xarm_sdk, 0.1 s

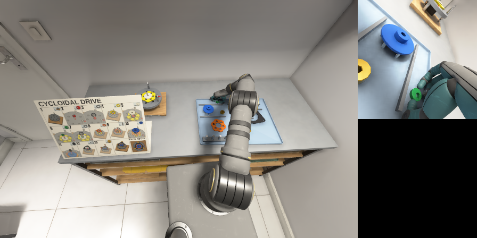R 563 -148 0, 0 0 -100, 37 93 0, 14, tips 14 20 90, 15 56 90, 5 37 62. Base. Head -6 57. Camera 10 151 690, 55 -6 -83, -10 -99 0
arm.set_servo_cartesian([563.3, -148.0, 0.3, 180.0, 0.3, 158.5])
arm.set_gripper_position(143)
arm.move_thumb(13.8, 20.3, 89.6)
arm.move_index(14.5, 56.4, 90.1)
arm.move_middle(5.2, 36.6, 61.8)
base.move(0.0, 0.0, 0.0)
head.move(-5.9, 56.6)

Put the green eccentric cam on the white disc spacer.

arm.set_servo_cartesian([563.2, -148.2, -0.7, 180.0, 0.3, 158.5])
arm.set_gripper_position(19)
arm.move_thumb(14.4, 25.1, 88.6)
arm.move_index(15.0, 52.7, 89.0)
arm.move_middle(5.2, 36.6, 60.8)
base.move(0.1, -0.1, 0.0)
